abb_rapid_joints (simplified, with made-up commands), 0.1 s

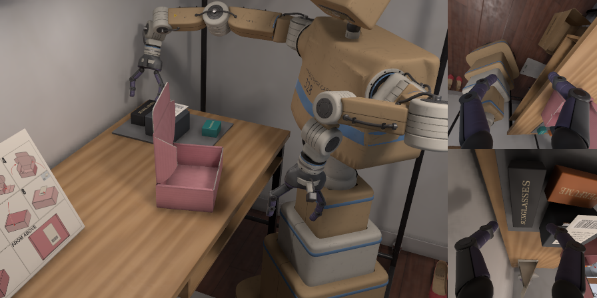R joints 100 45 -139 26 -51 61 -46, 497 -554 99, 27 31 -91, -76 66 0, 86, tips 0 -52 146, 0 51 147. L joints 129 61 -122 135 -67 10 -33, 313 303 137, 11 -18 -98, 96 -25 15, 91, tips 0 54 146, 0 -53 147. Torso joints 467. Base. Camera 825 1225 897, -30 -82 -49, -95 32 3
T_ROB_R: MoveAbsJ [99.6,44.8,-139.2,26.4,-51.0,61.3,-46.0], v10, fine, tool0;
T_ROB_R: g_MoveTo 85.9;
T_ROB_R: Set_thumb [0.0,-51.6,146.2];
T_ROB_R: Set_index [0.0,50.9,146.6];
T_ROB_L: MoveAbsJ [129.0,61.4,-122.0,135.0,-66.9,10.3,-32.6], v10, fine, tool0;
T_ROB_L: g_MoveTo 90.8;
T_ROB_L: Set_thumb [0.0,54.0,146.2];
T_ROB_L: Set_index [0.0,-53.4,147.0];
Set_torso [467.4];
Set_base [0.0,0.0,0.0];

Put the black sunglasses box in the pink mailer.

T_ROB_R: MoveAbsJ [99.8,44.9,-138.9,26.7,-51.3,60.9,-46.2], v20, fine, tool0;
T_ROB_R: g_MoveTo 85.0;
T_ROB_R: Set_thumb [0.0,-49.7,146.2];
T_ROB_R: Set_index [0.0,49.6,146.5];
T_ROB_L: g_MoveTo 91.1;
T_ROB_L: Set_thumb [0.0,54.1,146.2];
T_ROB_L: Set_index [0.0,-53.6,147.0];
Set_base [0.0,-0.1,0.0];
